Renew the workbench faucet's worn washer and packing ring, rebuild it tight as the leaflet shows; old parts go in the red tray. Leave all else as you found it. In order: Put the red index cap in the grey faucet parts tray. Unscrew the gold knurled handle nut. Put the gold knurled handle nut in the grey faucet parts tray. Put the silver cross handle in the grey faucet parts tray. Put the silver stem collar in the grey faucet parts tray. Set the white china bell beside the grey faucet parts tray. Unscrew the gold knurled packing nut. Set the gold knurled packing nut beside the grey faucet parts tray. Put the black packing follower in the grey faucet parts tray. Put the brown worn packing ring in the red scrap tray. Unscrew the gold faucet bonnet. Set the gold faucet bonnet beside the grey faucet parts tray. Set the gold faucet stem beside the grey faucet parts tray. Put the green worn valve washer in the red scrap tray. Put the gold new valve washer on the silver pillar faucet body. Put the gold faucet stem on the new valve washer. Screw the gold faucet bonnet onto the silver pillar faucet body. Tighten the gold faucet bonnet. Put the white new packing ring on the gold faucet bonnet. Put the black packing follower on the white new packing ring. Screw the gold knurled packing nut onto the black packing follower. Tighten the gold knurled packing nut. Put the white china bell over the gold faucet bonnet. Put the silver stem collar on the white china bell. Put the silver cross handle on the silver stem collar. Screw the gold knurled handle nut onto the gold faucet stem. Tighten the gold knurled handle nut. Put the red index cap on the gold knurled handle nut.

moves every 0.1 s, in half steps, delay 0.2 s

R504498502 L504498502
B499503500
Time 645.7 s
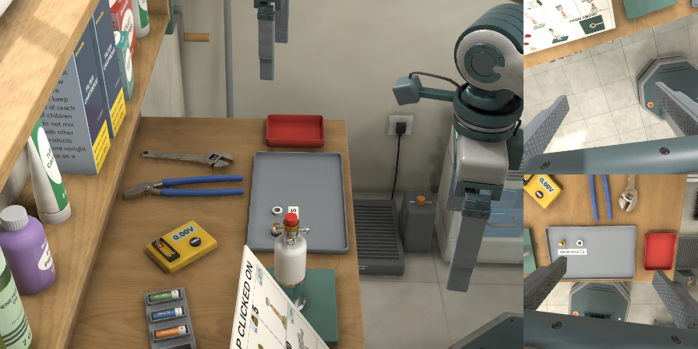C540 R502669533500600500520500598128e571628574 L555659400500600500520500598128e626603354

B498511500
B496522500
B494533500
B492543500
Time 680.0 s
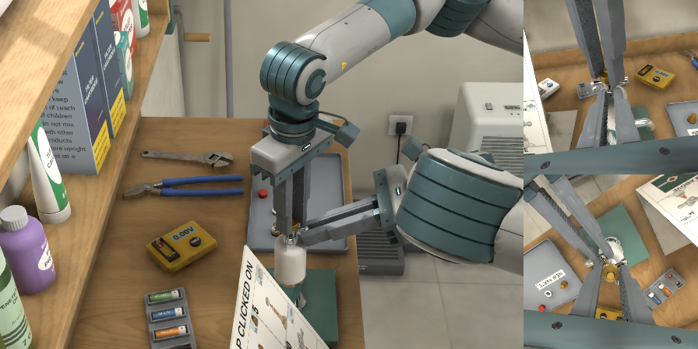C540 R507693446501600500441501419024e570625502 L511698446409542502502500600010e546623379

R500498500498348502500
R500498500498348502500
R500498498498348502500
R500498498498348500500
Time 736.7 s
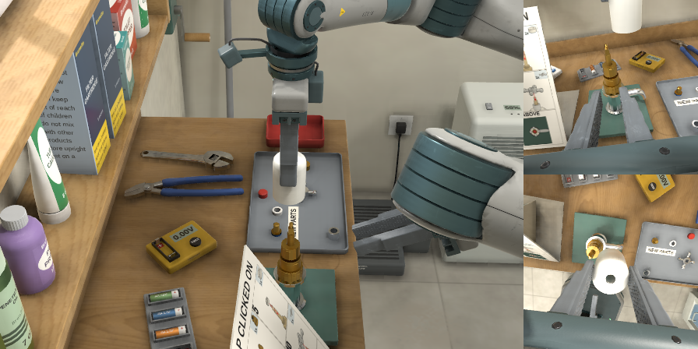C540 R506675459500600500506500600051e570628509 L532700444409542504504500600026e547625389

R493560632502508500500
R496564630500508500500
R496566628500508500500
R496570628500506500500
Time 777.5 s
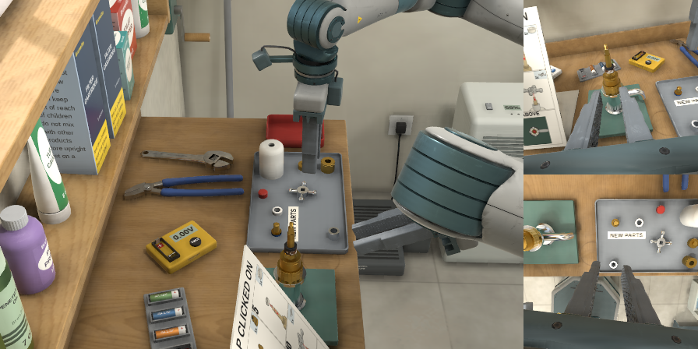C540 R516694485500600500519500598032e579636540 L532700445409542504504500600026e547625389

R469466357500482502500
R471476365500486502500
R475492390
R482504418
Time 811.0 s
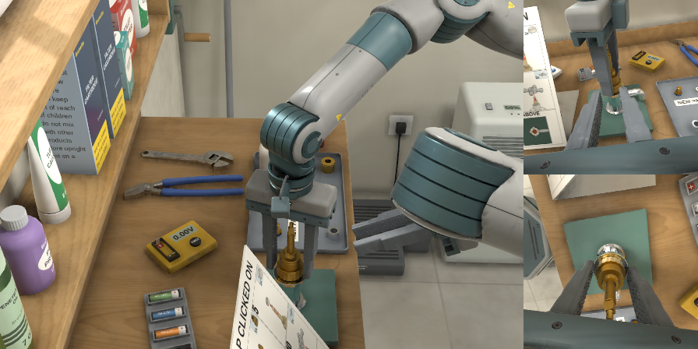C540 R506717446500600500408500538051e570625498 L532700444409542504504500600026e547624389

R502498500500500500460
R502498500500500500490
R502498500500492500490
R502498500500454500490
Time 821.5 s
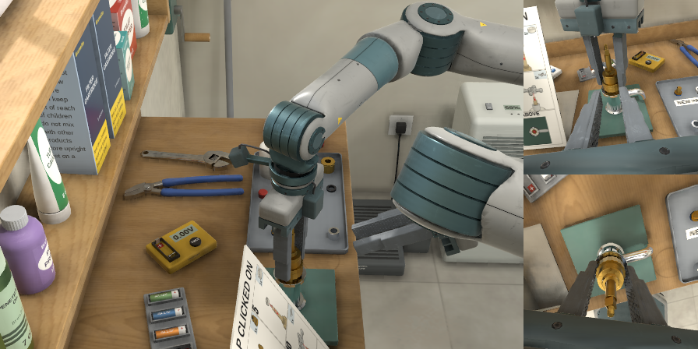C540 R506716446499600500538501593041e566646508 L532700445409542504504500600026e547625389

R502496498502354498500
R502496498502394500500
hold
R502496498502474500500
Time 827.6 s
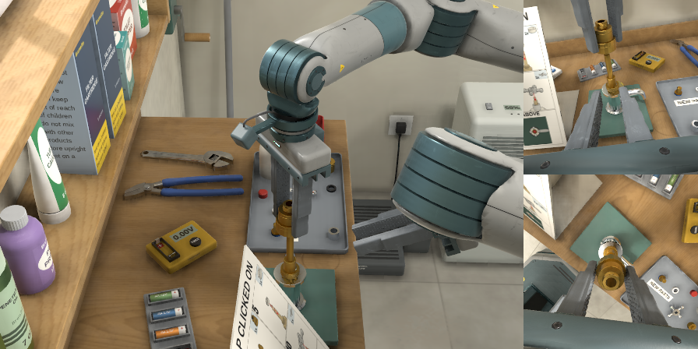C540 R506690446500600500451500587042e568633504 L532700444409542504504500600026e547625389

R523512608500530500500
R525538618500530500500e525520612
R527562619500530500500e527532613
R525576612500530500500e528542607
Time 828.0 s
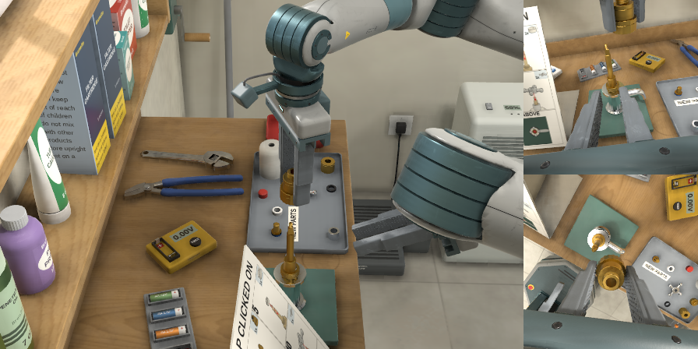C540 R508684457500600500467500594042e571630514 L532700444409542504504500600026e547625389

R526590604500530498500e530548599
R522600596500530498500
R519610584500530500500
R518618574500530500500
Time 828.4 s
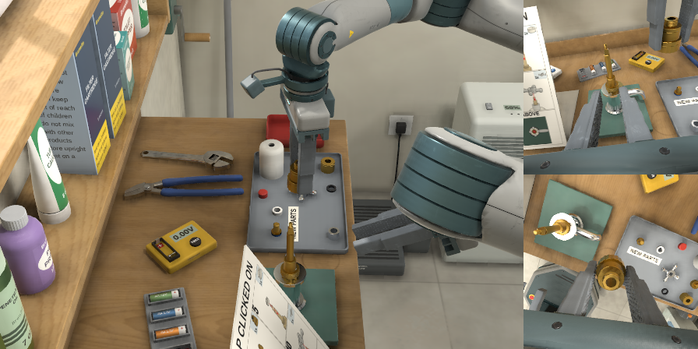C540 R512696476500600500483500599042e575636532 L532700445409542504504500600026e547625389

R515622557500526500500
R513618543500522500500
R508602525
R505578514
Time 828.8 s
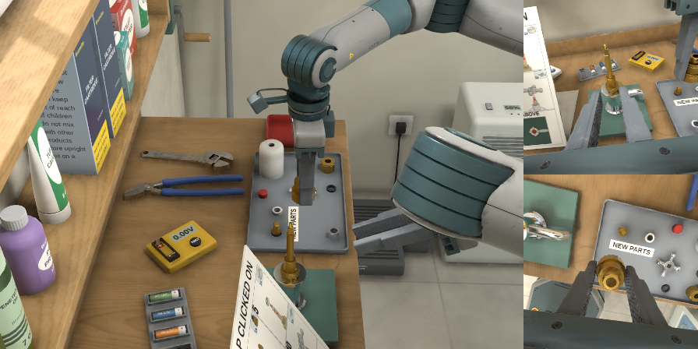C540 R515714488500600500499500600042e579645544 L532700445409542504504500600026e547625389

R504546504
hold
R504506498
hold
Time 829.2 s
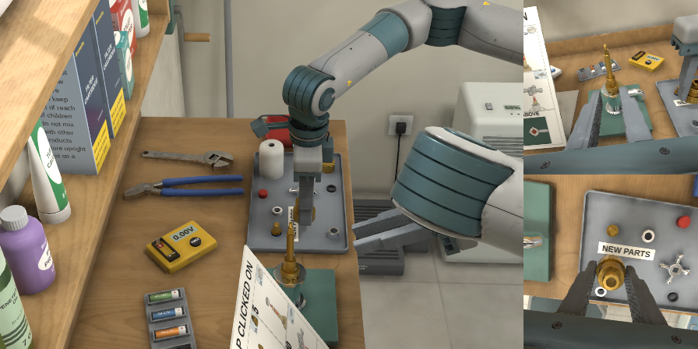C540 R515729492500600500505500600042e580653547 L532700445409542504504500600026e547625389

hold
hold
hold
hold
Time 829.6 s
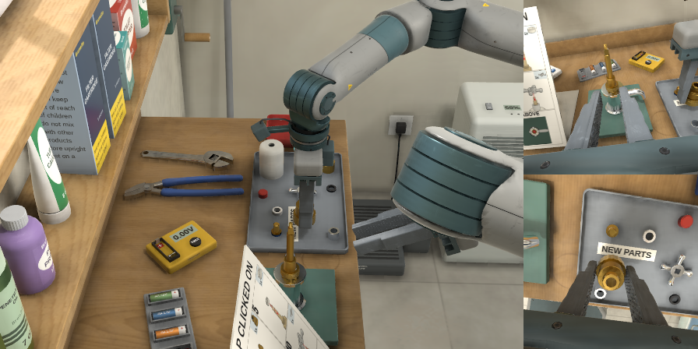C540 R515730492500600500505500600042e580654547 L532700445409542504504500600026e547625389

R502498498
R502502498
R502506498
R500510498
R500510498
R502510498
R502510498
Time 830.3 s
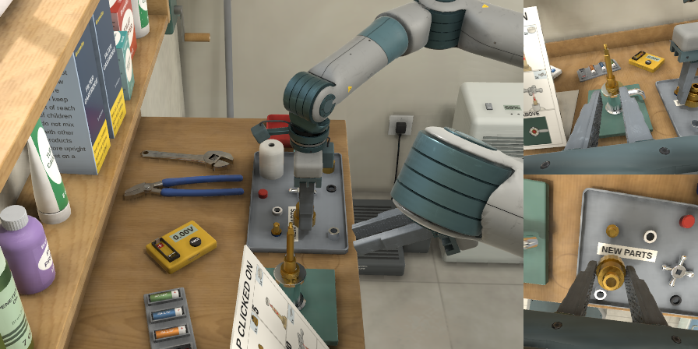C540 R516731492500600500505500600042e580655547 L532700445409542504504500600026e547625389

R502510498
R502510500
R502510498
R502510498
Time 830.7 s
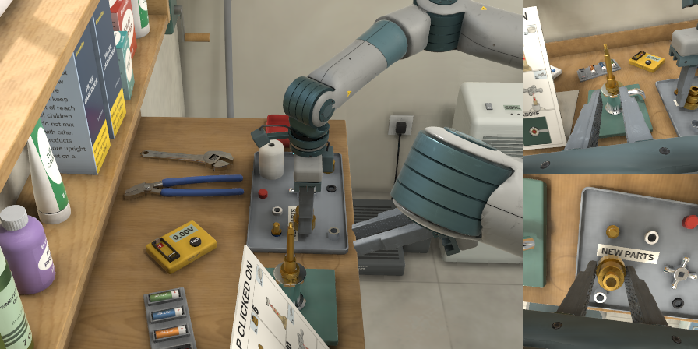C540 R515734492500600500505500600042e580656547 L532700445409542504504500600026e547625389

R502510498
R502510498
R502510498
R502510498
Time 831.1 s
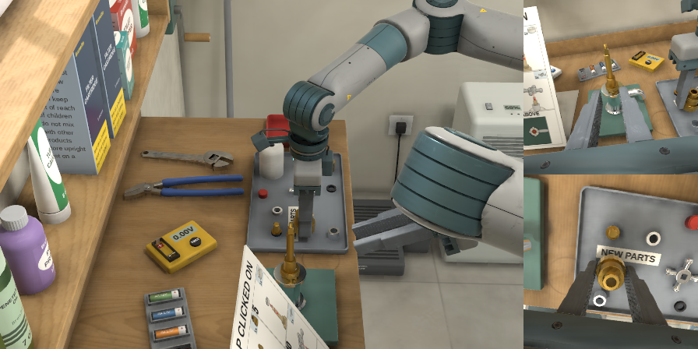C540 R515736492500600500505500600042e580657547 L532700445409542504504500600026e547625389

hold
hold
hold
hold
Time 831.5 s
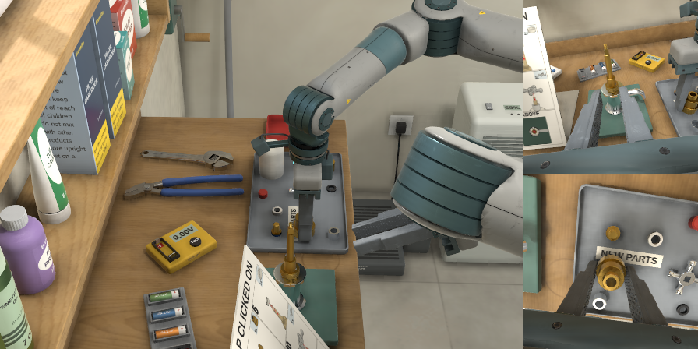C540 R515738492500600500505500600042e580659547 L532700445409542504504500600026e547625389

R502498500500500500512
hold
hold
hold
R502484498
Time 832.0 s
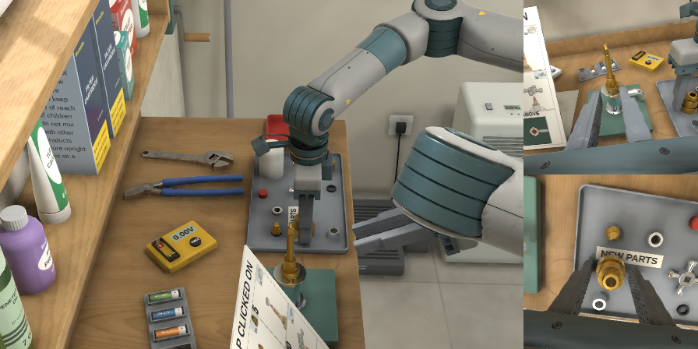C540 R515738492500600500505500600054e580659547 L532700445409542504504500600026e547625389

R502460498
R502424498e500456496
R502394496
R501370490
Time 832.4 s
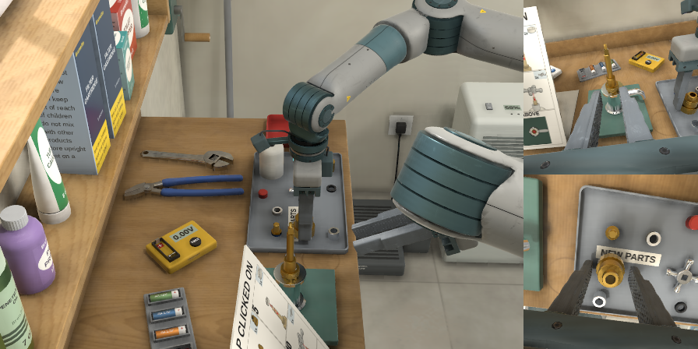C540 R515735492500600500505500600054e580658547 L532700445409542504504500600026e547625389

R500358480
R495356465
R492360447
R488370425500500500472
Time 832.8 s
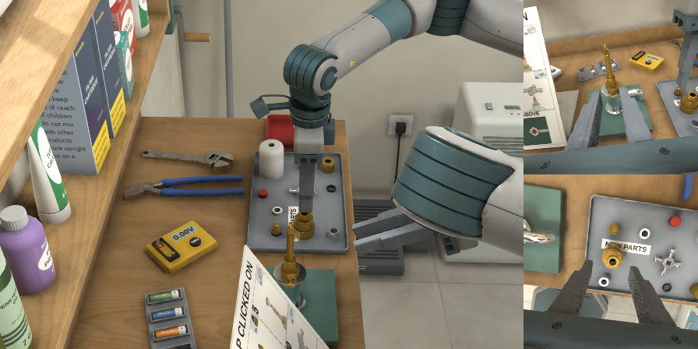C540 R515715490500600500505500600054e580647546 L532700445409542504504500600026e547625389

R486386405
R481406386e463448391
R478426370e462458377
R477448362e461470366
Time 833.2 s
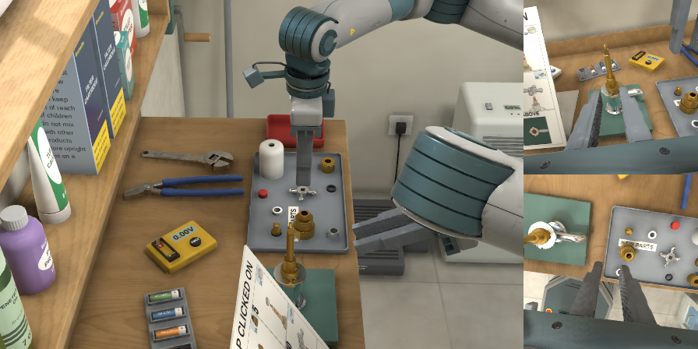C540 R513695479500600500505500600026e577636537 L532700445409542504504500600026e547625389

R477468360e461486362 L502498498
R478484372e468496373
R482494394
R490500427
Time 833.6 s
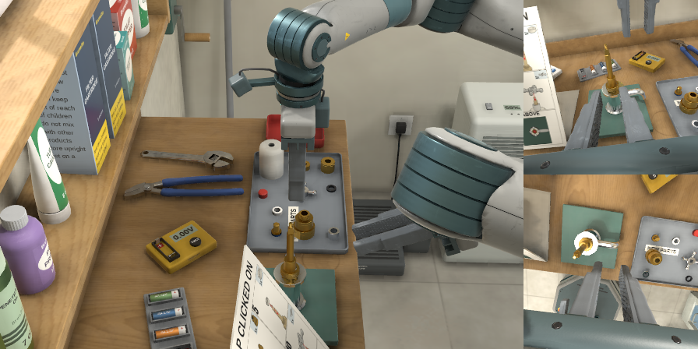C540 R509687457500600500505500600026e571630517 L532700444409542504504500600026e547625389

R495500459
hold
hold
hold
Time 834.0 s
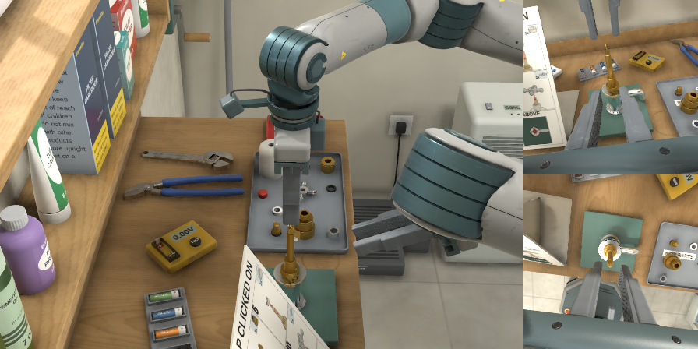C540 R506687446500600500505500600026e569630504 L532700444409542504504500600026e547625389

hold
hold
hold
R504500504
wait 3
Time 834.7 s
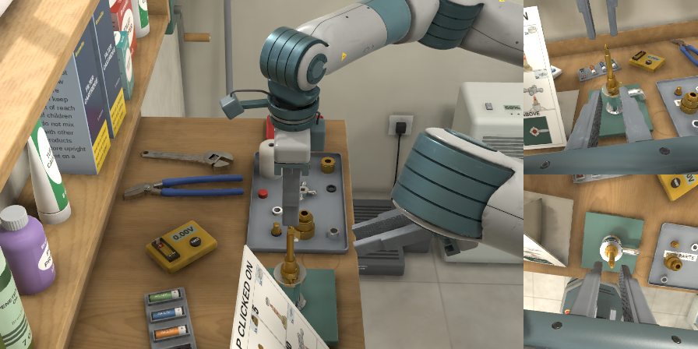C540 R506687446500600500505500600026e569630503 L532700444409542504504500600026e547625389

hold
R502518500
R502540500
R502570500
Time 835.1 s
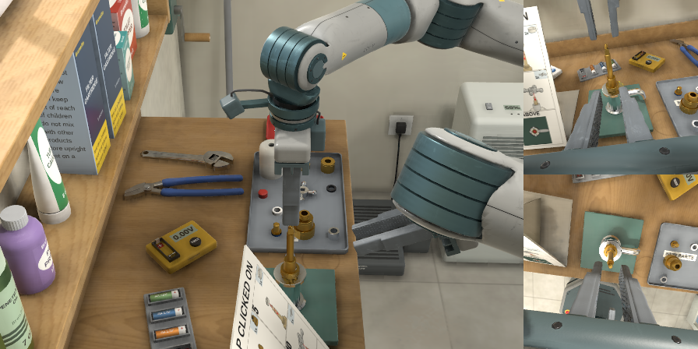C540 R506688446500600500505500600026e569631504 L532700444409542504504500600026e547625389

R502588500
R502590500
R504578500
R502552500
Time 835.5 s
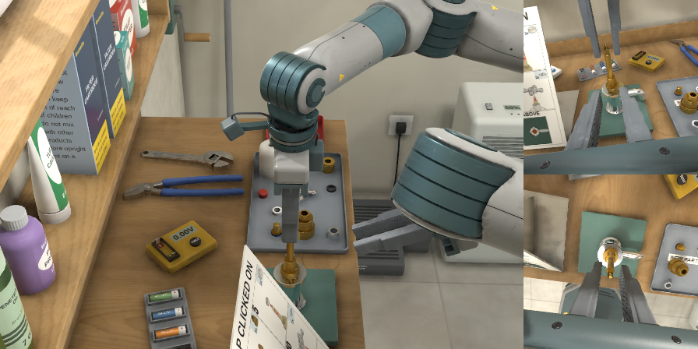C540 R506698446500600500505500600026e567635505 L532700444409542504504500600026e547625389

R504530500500498500500
hold
hold
R502500500
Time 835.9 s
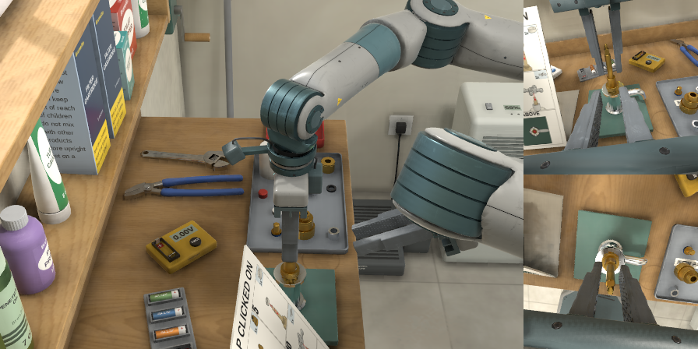C540 R506707446500600500505500600026e566641507 L532700444409542504504500600026e547625389

R502500500500500500474
hold
hold
hold
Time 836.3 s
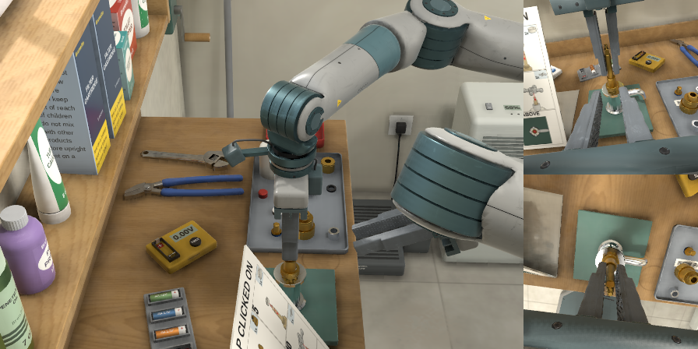C540 R506708446500600500504500600011e566642507 L532700444409542504504500600026e547625389

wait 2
R502476500
R504454502
R509444517
R519452540
R530472573
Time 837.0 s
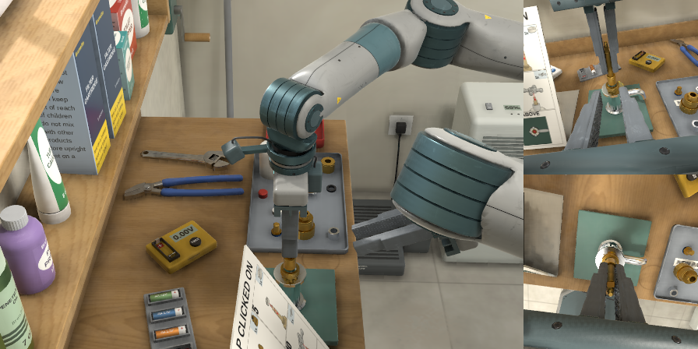C540 R506705446500600500504500600011e566640507 L532700444409542504504500600026e547625389

R540492604e528492603
R546508624e538498623
R552520633
R553528635
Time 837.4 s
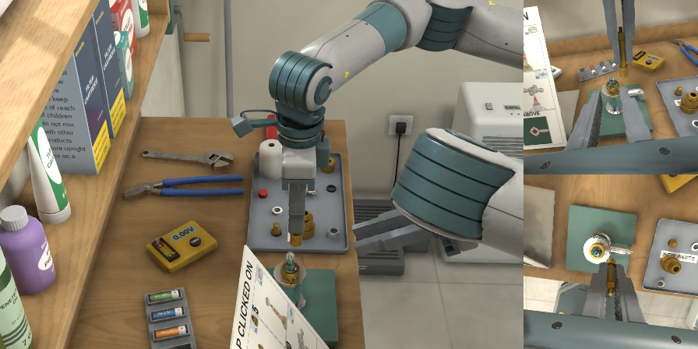C540 R510700455500600500504500600011e569637516 L532700444409542504504500600026e547625389

R553534635
R553540635
R554542633
R552546629
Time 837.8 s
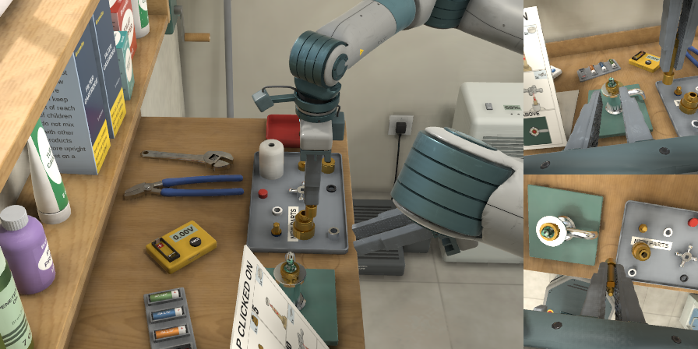C540 R517704477499600500504500600011e577638538 L532700445409542504504500600026e547624389

R549548618
R538546595e551530570
R528538571e538522549
R517526539e520514526
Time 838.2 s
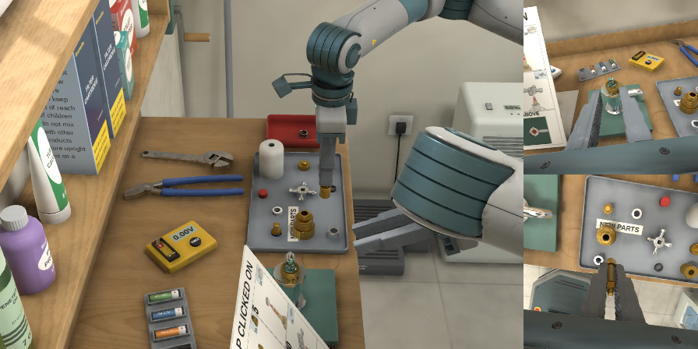C540 R525712497500600500504500600011e588644556 L532700445409542504504500600026e547625389

hold
hold
hold
hold
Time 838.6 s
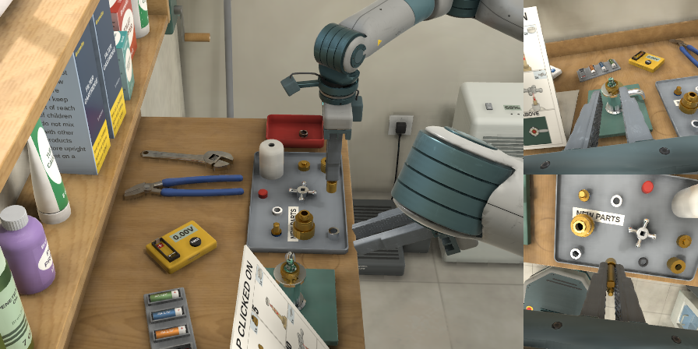C540 R529717507500600500504500600011e593646562 L532700445409542504504500600026e547624389

hold
hold
hold
R502496496
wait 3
R502500496
R502502496
R502508498
R502510498
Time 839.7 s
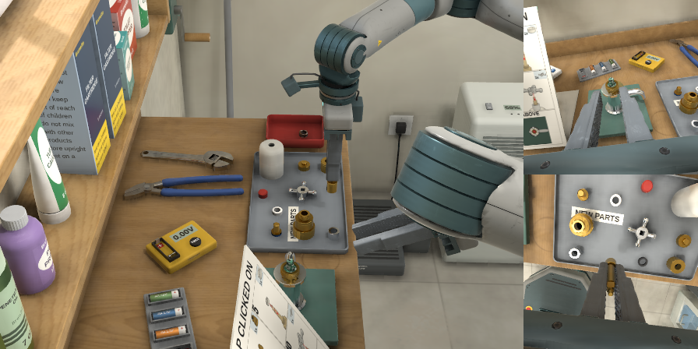C540 R529717507500600500504500600011e593646562 L532700445409542504504500600026e547625389

R502512498
R500512498
R500512498
R502512498
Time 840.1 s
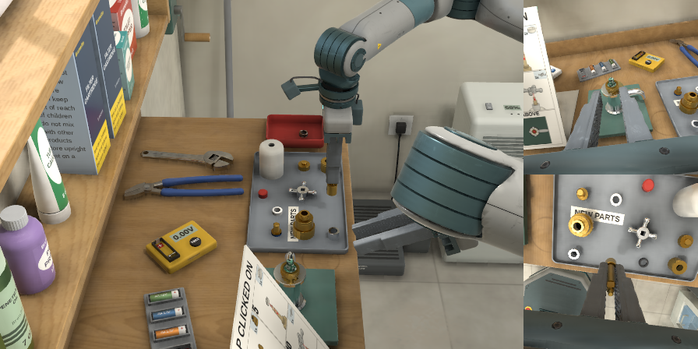C540 R529719507500600500504500600011e593647562 L532700445409542504504500600026e547625389

R502512496
R502514498
R502514498
R502514498
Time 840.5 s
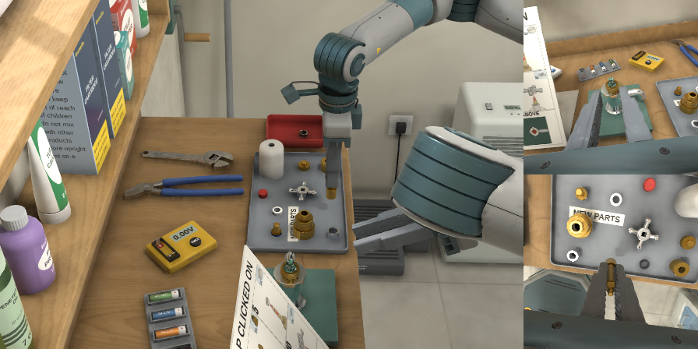C540 R529721507500600500504500600011e593649562 L532700445409542504504500600026e547625389

R502512498
R502512498
R502512498
R502512498
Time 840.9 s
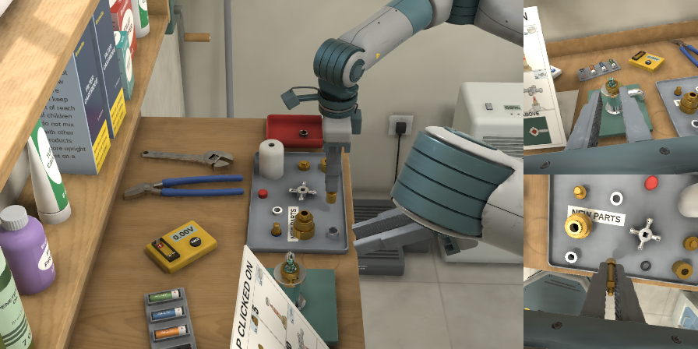C540 R529724507500600500504500600011e593650562 L532700445409542504504500600026e547625389

R502512498
R502512496
R502514496
R502514498
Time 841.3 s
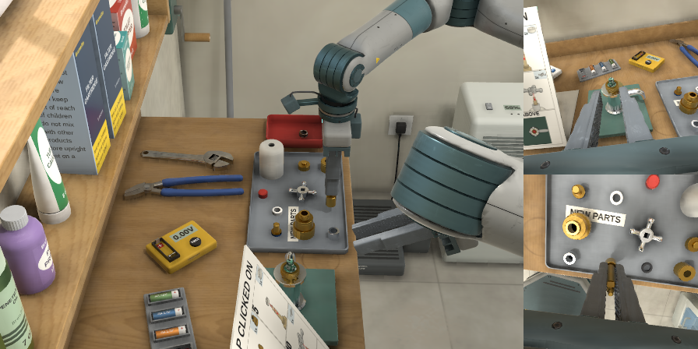C540 R529726507500600500504500600011e592651563 L532700445409542504504500600026e547625389

R502514498
R500512498
R500512498
R500510498
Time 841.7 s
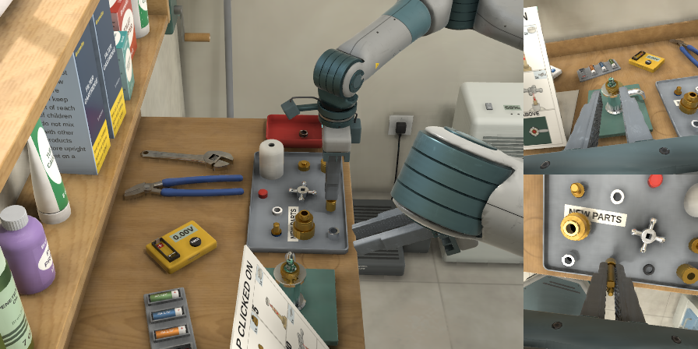C540 R529729507500600500504500600011e592653563 L532700445409542504504500600026e547625389

hold
hold
hold
hold
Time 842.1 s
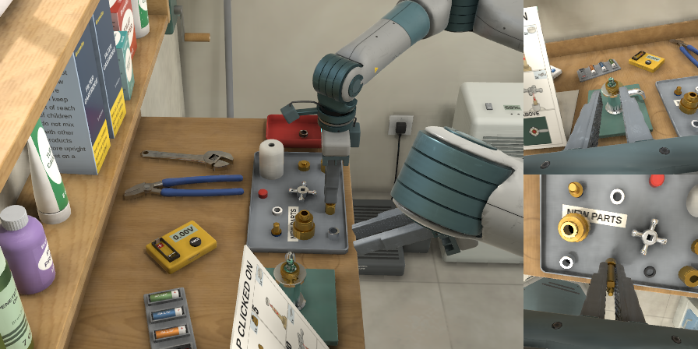C540 R529731507500600500504500600011e592654562 L532700445409542504504500600026e547625389

hold
hold
R502500498
hold
hold
R502500498500500500515
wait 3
R502484498
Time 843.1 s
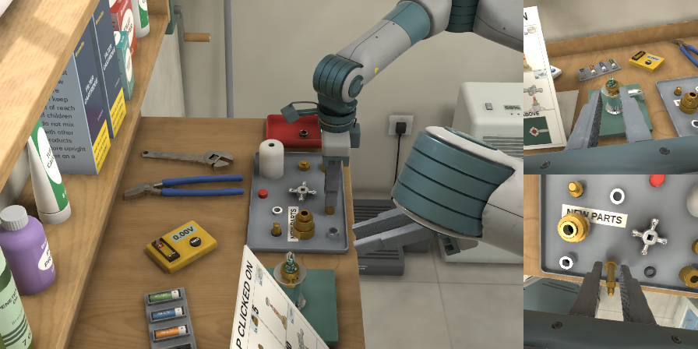C540 R529731507500600500504500600026e592654563 L532700445409542504504500600026e547625389

R502460498
R502428498
R502400498e502448494
R499390490e499442488
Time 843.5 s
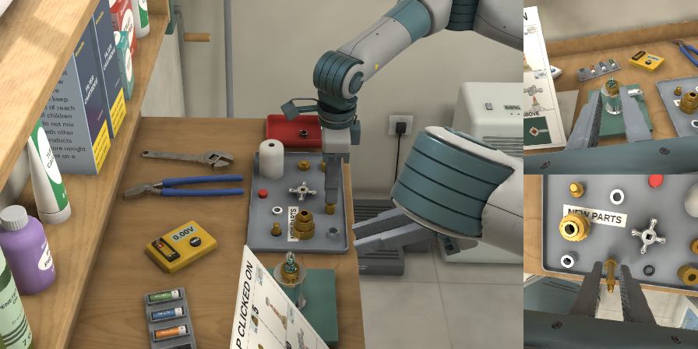C540 R529729507500600500504500600026e592653563 L532700445409542504504500600026e547625389

R496394478e490446477
R486412453e473454458
R474432422e455464436
R462450393e439470413
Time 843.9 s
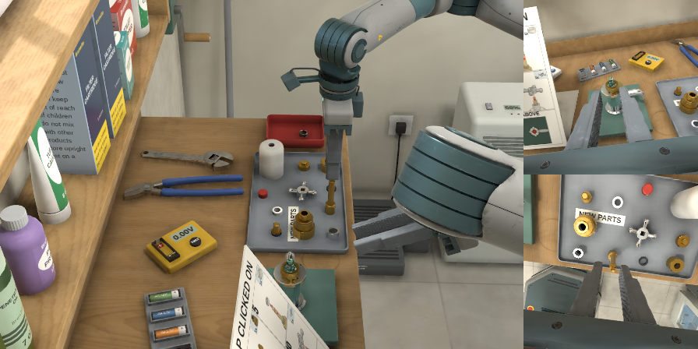C540 R528712505500600500504500600026e593645562 L532700445409542504504500600026e547625389

R458468374
R455482364
R453494360
R453502360
